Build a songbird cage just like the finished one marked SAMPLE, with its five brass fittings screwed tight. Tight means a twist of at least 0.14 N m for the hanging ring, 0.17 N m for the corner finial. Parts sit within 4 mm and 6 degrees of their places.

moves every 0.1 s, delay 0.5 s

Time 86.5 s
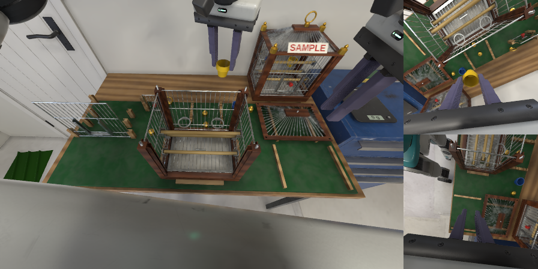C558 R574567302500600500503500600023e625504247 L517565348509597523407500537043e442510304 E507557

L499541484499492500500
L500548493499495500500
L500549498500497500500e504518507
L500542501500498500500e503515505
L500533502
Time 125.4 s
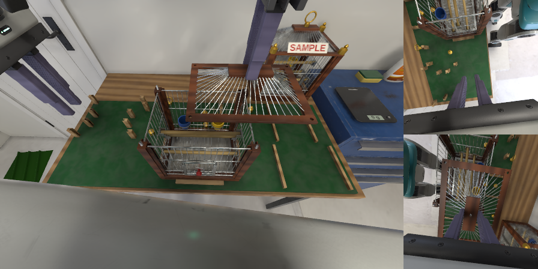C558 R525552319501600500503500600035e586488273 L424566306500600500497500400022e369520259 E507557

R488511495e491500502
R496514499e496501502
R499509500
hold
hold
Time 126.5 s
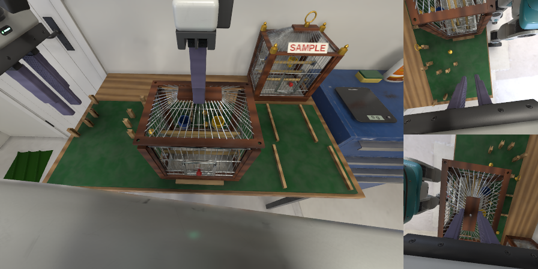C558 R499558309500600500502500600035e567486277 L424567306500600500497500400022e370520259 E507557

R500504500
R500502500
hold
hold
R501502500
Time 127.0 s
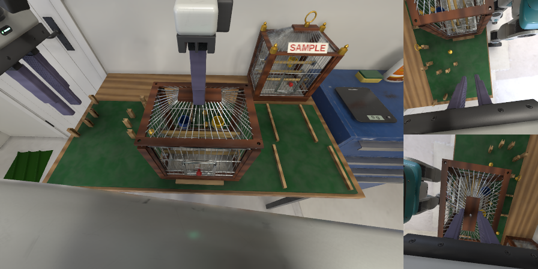C558 R499560310500600500502500600035e567487277 L424567306500600500497500400022e369520259 E507557

R501504500
R500504500
R500504500500500500513
R500503500
R500502500
hold
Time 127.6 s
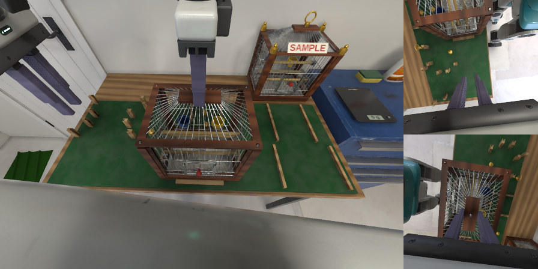C558 R500561310500600500502500600035e567487278 L424567306500600500497500400022e370520259 E507557

hold
hold
hold
hold
R500489500
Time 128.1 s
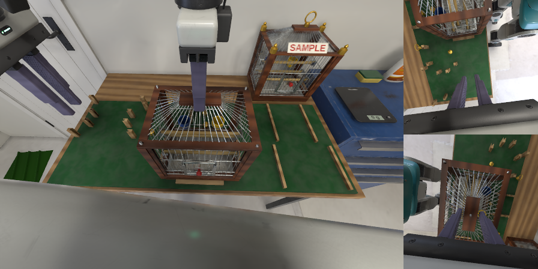C558 R500563310500600500502500600048e568488278 L424567306500600500497500400022e369520259 E507557

R502479499 L502499500500499500516
R510478497 L509496503500496500500
R520483495 L519493506500492500500
R534488493 L529490510499488501500
R544493491e539496484 L536488512499485502500
R549502492e543500483 L539489514499483502500
R550511493e543506485 L539491515499482501500
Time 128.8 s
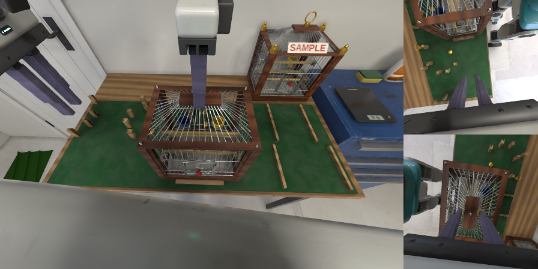C558 R500559309500600500502500600048e568487277 L425566306500600500498500400022e370520259 E507557

R550516495 L538494516499482501500
R550516496 L536496516498483501500
R551515496 L535498516498483501500
R551513496e537515478 L534500516498483501500e534486520
R551512496e534515476 L533502516497483501500
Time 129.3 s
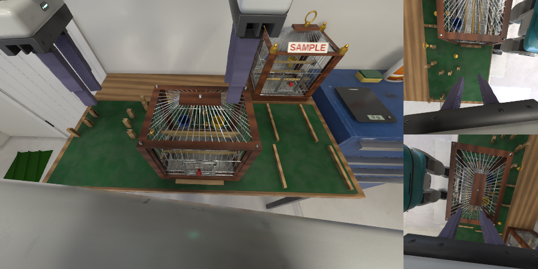C558 R519554306500600501502499600048e585484270 L440561312497600498521499402038e380508273 E507557

R551510497e532517475 L532503517497483501500
R550508498e528518476 L532504517497483502500
R546506499e524517478 L533504517497483502500
R536504499e517513483 L533504517498483501500
R524503499e510508489 L532503517498483501500
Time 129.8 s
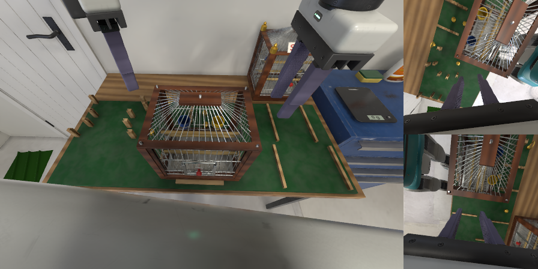C558 R546562303499600500502500600048e609492260 L460559320496600493552496415038e399499286 E507557

R512501500 L532503517497483501500
L533504517497483501500
L532508518498483502500
L532512517498483502500
L530522516499483501500
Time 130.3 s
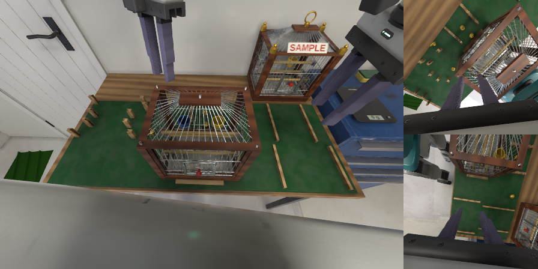C558 R571566302499600500502500600048e623502247 L478561330496599485577493437038e419498296 E507557

L527532515500483501500
L520542512501486502500
L513549508503490502500
L506552505504493501500
L501552503504495500500
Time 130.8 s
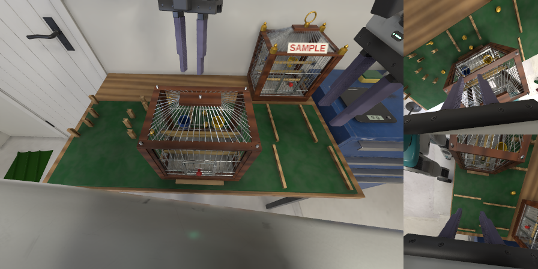C558 R574567302500600500502500600048e624503246 L496565339498598478594494465038e442503302 E507557

L500552502504495501500
L500552501504496501500
L500550501504496501500
L499546501504496501500e502516502
L500535500
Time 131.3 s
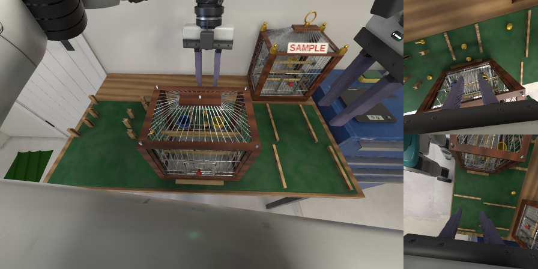C558 R574567302500600500502500600048e624503246 L505588344500598480599497488038e451515305 E507557

L501523501502499500500
L500512501
L500504500
hold
hold
